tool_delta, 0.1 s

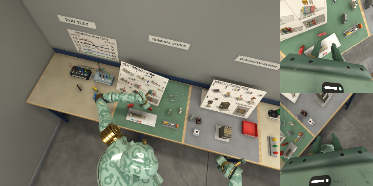R 547 1102 46, 19 93 33, 65 13 -75, 34. L 106 1212 454, 34 93 13, 53 -8 -84, 34. Base. Camera 1415, 3 91 42, 100 -4 0

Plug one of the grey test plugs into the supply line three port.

R500498500500500500500 L500498500500500500500 B502484494
